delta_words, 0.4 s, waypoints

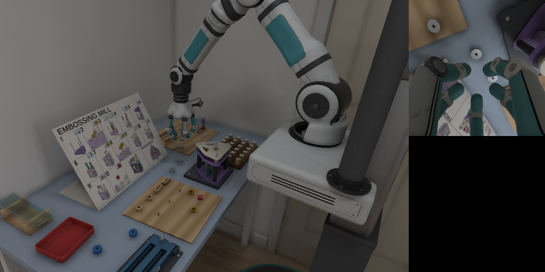R -70 552 1054, 0 100 0, -26 0 -96, 37, tips 0 -26 147, 26 -8 147, 15 21 146, -16 22 147, -25 -8 146. Base. Camera 686, 2 46 89, 100 -5 0

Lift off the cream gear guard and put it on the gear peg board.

R up 10 away 1 tipaway 0 open 1t500500500i501500500m500501500r500501500l500500500 B500500500
